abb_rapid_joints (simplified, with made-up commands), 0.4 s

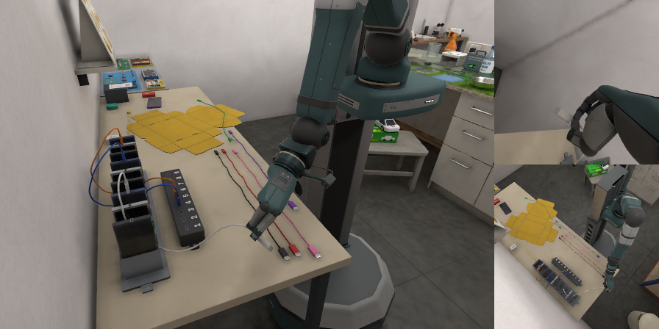R joints 62 46 118 -44 -25, 339 -518 139, -3 -50 -87, 72 -61 33, 0, tips 17 38 107, 19 52 109, 7 45 63. Torso joints 685. Base. Camera 733 -693 556, -79 33 -51, 38 92 0
MoveAbsJ [61.6,45.8,117.9,-44.1,-25.4], v10, fine, tool0;
g_MoveTo 0.0;
Set_thumb [17.5,38.2,106.6];
Set_index [19.2,52.4,108.6];
Set_middle [6.9,44.6,62.8];
Set_torso [685.2];
Set_base [0.0,0.0,0.0];

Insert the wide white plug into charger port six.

MoveAbsJ [58.0,47.7,115.9,-51.5,-46.3], v150, fine, tool0;
Set_thumb [20.0,55.2,95.7];
Set_index [22.7,36.3,96.6];
Set_middle [6.9,44.7,63.4];
